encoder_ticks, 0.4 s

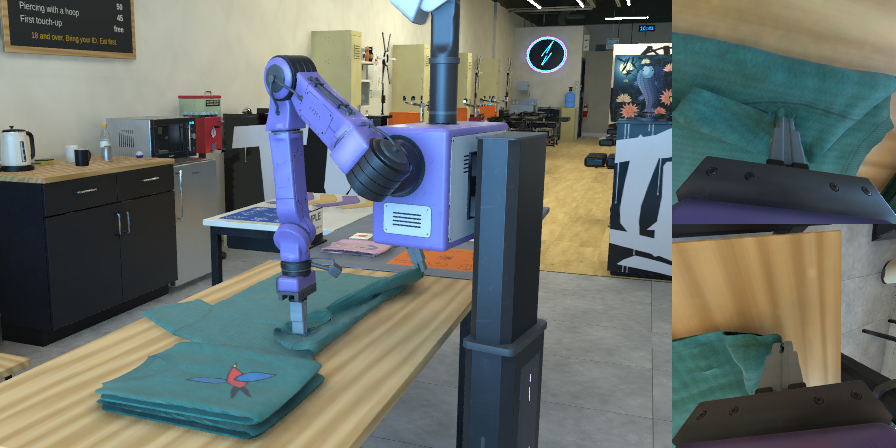R joints 119 84 31 137 53 100 101, 246 -309 861, -35 -6 -94, -92 -16 35, 4. L joints 133 -6 8 138 16 3 3, 290 200 822, -5 -1 -100, -18 98 0, 0. Torso joints 776. Base. Camera -634 1476 1346, 54 -82 -18, -84 -54 0
3406,3003,2400,3607,2654,3183,3197,4,3561,1977,2137,3614,2226,2080,2083,0,776,0,0,2048

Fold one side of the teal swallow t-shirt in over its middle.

3411,2954,2423,3575,2715,3198,3183,4,3559,1977,2137,3612,2226,2081,2082,3,776,0,0,2048
